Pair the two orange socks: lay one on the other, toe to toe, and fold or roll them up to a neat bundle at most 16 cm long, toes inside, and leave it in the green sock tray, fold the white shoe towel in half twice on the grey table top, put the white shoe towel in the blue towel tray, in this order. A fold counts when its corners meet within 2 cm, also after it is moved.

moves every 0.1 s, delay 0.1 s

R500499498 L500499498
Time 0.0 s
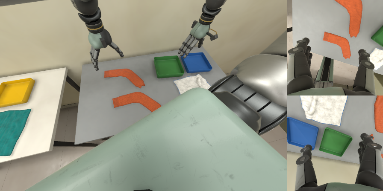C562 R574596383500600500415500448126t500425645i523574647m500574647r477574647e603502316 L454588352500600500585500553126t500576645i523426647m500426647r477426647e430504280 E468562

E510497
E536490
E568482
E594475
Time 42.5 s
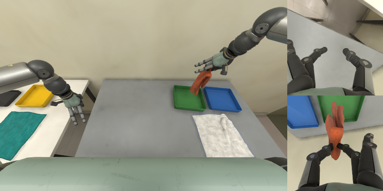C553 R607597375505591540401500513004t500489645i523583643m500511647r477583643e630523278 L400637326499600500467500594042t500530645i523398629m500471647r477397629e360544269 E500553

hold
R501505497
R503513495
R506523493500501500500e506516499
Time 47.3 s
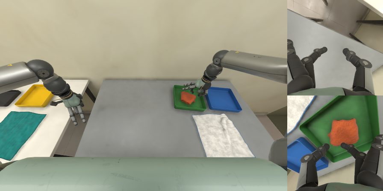C553 R603641364502600504417500556030t500476645i523601631m500523646r477601631e621542295 L400637326499600500467500594042t500530645i523398629m500471647r477397629e360544269 E500553

R500481499
R500491499
hold
hold
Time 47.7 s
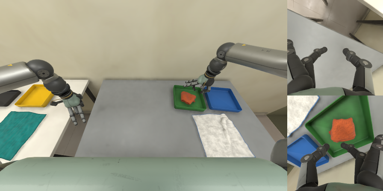C553 R602636364502600504417500556030t500476645i523601631m500523646r477601631e622540295 L400637326499600500467500594042t500530645i523398629m500471647r477397629e360544269 E500553

hold
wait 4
B499499500
B497494500
R500499498 B495487500
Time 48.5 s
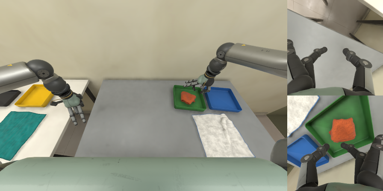C554 R603636364503600504417500556030t500476645i523601631m500523646r477601631e622540294 L400637326500600500467500594042t500530645i523398629m500471647r477397629e361544269 E500553

B492480500
B489474500
B486467499
B484461499
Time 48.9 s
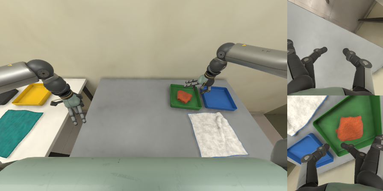C553 R603636364503600504417500556030t500476645i523601631m500523646r477601631e623540294 L400637326500600500467500594042t500530645i523398629m500471647r477397629e361544269 E500553

B482456500
B480452500
B478448499
B476443499
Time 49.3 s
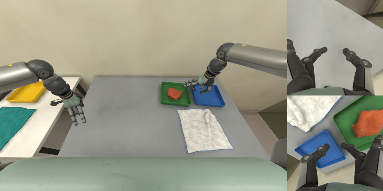C553 R603636364503600504417500556030t500476645i523601631m500523646r477601631e619540296 L400637326500600500467500594042t500530645i523398629m500471647r477397629e358544270 E500553

B475440500
B473437500
B473436499
B472434499
